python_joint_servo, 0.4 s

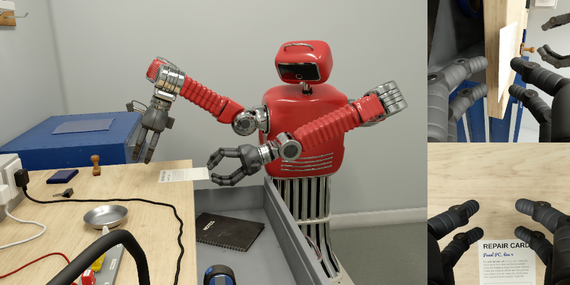R joints 18 124 6 100 -79 94 11, 459 -591 229, -1 -41 -91, -100 1 0, 40, tips 18 -29 146, 18 26 146, -18 27 146, -18 -27 146. L joints 129 -11 -111 89 -61 -8 -7, 448 -385 158, -1 -96 -26, 0 -26 96, 24, tips 18 20 146, 18 -20 146, -18 -20 146, -18 20 146. Torso joints 164. Camera 1552 -436 562, -96 5 -27, 7 100 -5
right.servo_j([0.321, 2.171, 0.105, 1.738, -1.382, 1.644, 0.197])
right.gripper.move(0.040)
right.move_thumb(0.018, -0.029, 0.146)
right.move_index(0.018, 0.026, 0.146)
right.move_middle(-0.018, 0.027, 0.146)
right.move_ring(-0.018, -0.027, 0.146)
left.servo_j([2.248, -0.186, -1.935, 1.553, -1.058, -0.133, -0.127])
left.gripper.move(0.024)
left.move_thumb(0.018, 0.020, 0.146)
left.move_index(0.018, -0.020, 0.146)
left.move_middle(-0.018, -0.020, 0.146)
left.move_ring(-0.018, 0.020, 0.146)
torso.move(0.164)

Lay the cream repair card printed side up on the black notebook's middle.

right.servo_j([0.081, 2.196, 0.159, 1.350, -1.401, 1.564, -0.044])
right.gripper.move(0.046)
right.move_thumb(0.018, -0.031, 0.146)
right.move_index(0.018, 0.031, 0.146)
right.move_middle(-0.018, 0.031, 0.146)
right.move_ring(-0.018, -0.031, 0.146)
left.servo_j([2.201, -0.257, -1.903, 1.446, -1.073, -0.087, -0.133])
left.move_index(0.018, -0.019, 0.147)
left.move_middle(-0.018, -0.019, 0.147)
left.move_ring(-0.018, 0.019, 0.147)
